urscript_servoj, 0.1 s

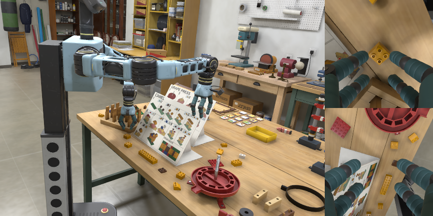R joints 93 43 -89 71 91 -94 163, 572 -279 1100, 0 1 -100, -70 -72 0, 46, tips 19 -31 131, 19 31 131, -19 30 131, -19 -30 131. L joints 61 43 -108 127 48 -75 87, 268 115 859, 0 0 -100, -100 10 0, 26, tips 19 21 131, 19 -21 131, -19 -21 131, -19 21 131. Torso joints 803. Base. Camera 189 -1369 1501, 18 93 -33, 98 -16 7
servoj([1.6202, 0.7440, -1.5501, 1.2437, 1.5931, -1.6327, 2.8450]) # right
rq_move(151) # right
set_thumb([0.019, -0.031, 0.131]) # right
set_index([0.019, 0.031, 0.131]) # right
set_middle([-0.019, 0.030, 0.131]) # right
set_ring([-0.019, -0.030, 0.131]) # right
servoj([1.0672, 0.7568, -1.8925, 2.2098, 0.8452, -1.3025, 1.5224]) # left
rq_move(196) # left
set_thumb([0.019, 0.021, 0.131]) # left
set_index([0.019, -0.021, 0.131]) # left
set_middle([-0.019, -0.021, 0.131]) # left
set_ring([-0.019, 0.021, 0.131]) # left
set_torso([0.803])
set_base([0.000, 0.000, 0.0000])

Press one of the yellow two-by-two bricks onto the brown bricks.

rq_move(150) # right
servoj([1.0211, 0.7377, -1.9254, 2.1277, 0.7928, -1.2385, 1.5180]) # left
set_thumb([0.018, 0.022, 0.131]) # left
set_index([0.019, -0.022, 0.131]) # left
set_ring([-0.019, 0.021, 0.132]) # left
set_base([0.000, 0.000, 0.0003])
